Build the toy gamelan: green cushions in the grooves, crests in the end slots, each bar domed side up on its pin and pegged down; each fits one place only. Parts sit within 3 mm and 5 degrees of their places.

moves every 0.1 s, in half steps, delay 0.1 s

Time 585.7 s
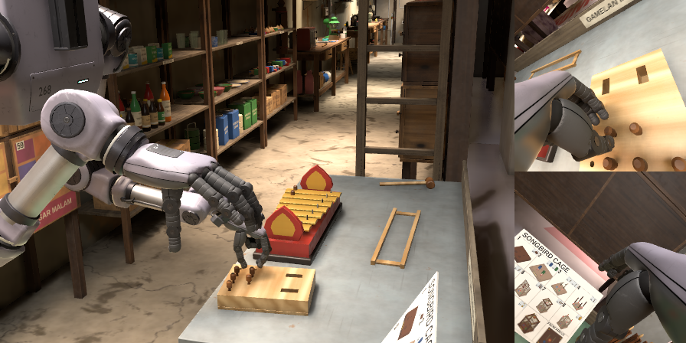C517 R484578425534593490592465484096t515488623i526605624m505606625r484606622l460602603e386596443 L492668590500600500402500478024t515472625i522434626m505433626r489460566l473462559e389605598

L500516500
L500508500
hold
hold
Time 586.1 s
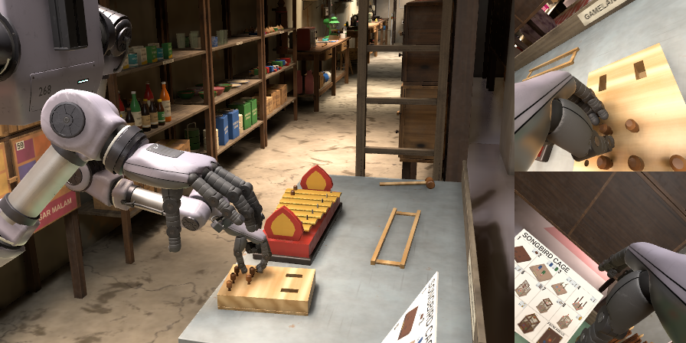C517 R484578425534593490592465484096t515488623i526605624m505606625r484606622l460602603e386596443 L492671590500600500403500478024t515472625i522434626m505433626r489460566l473462559e390606598

hold
Lt500495500i499506500m500504500
Lt500494500i499507500m500506500
Li499507500
Lt500494499i499507499m500506499
Lt500495499i499507499m500506499
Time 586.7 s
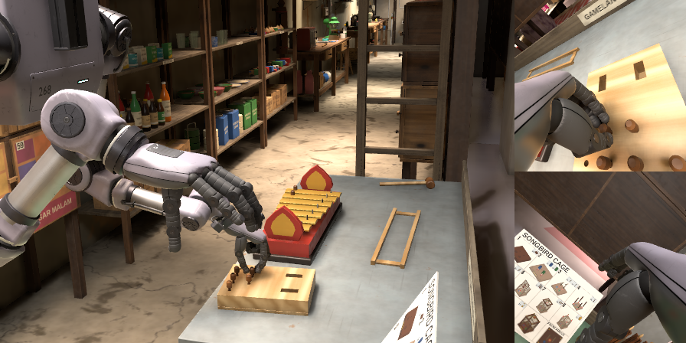C517 R484578425534593490592465484096t515488623i526605624m505606625r484606622l460602603e386596443 L492671590500600500403500478012t515467625i521441626m505439626r489460566l473462559e390606598

Lt500495500i499507500m500506500
Lt501497499i500502499m500501499
Lt502489496i500504497m500503497r500500498l500500499
Lt503481493i499507496m500507496r500500497l500500497
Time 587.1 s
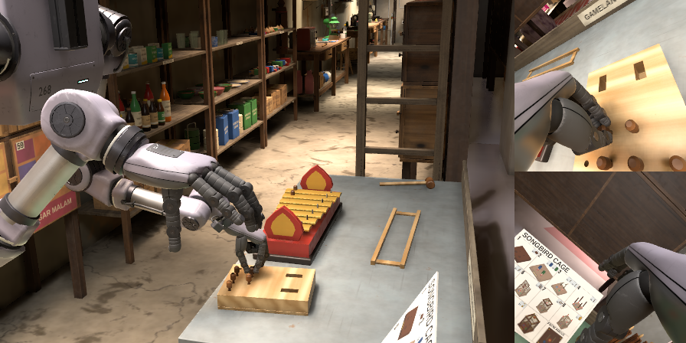C517 R484578425534593490592465484096t515488623i526605624m505606625r484606622l460602603e386596443 L492671590500600500403500478007t515466625i521445626m505442626r489460566l473462559e390606598

Lt502480492i499509496m500508496
Lt502482493m500509496r500500497
Lm500510496r500500497l500500498
Lt501484494i499510496l500500498
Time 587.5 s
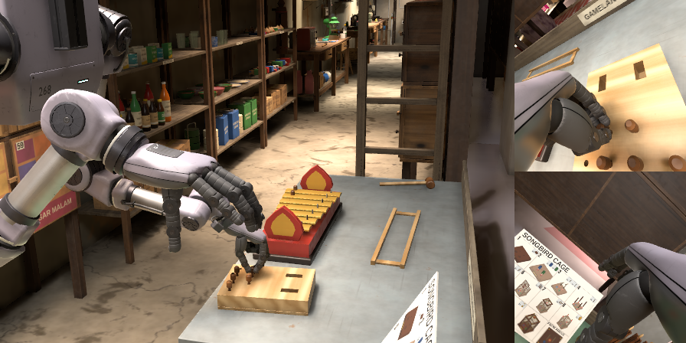C517 R484578425534593490592465484096t515488623i526605624m505606625r484606622l460602603e386596443 L492671590500600500403500478004t515462623i521445625m505441625r489460562l473462556e390606598

Lr500500497l500500498
Lm500510495l500499498
L500490500
L500472500i499509497r500499498l500499498
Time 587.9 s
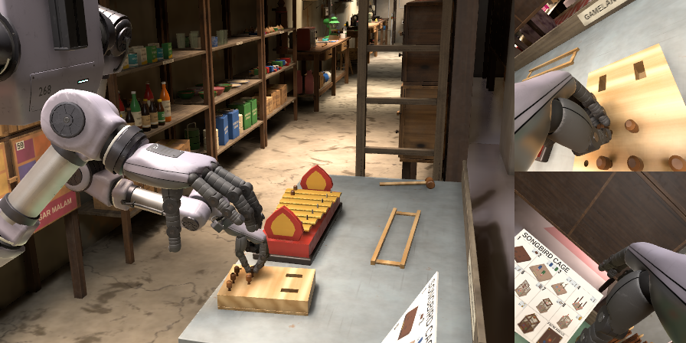C517 R484578425534593490592465484096t515488623i526605624m505606625r484606622l460602603e386596443 L492671590500600500403500478004t515463624i521445625m505442625r489460559l473462554e389606598

L500456500
L500448500
L507436507502498500500r500499498l500499499
L524418518502496500500
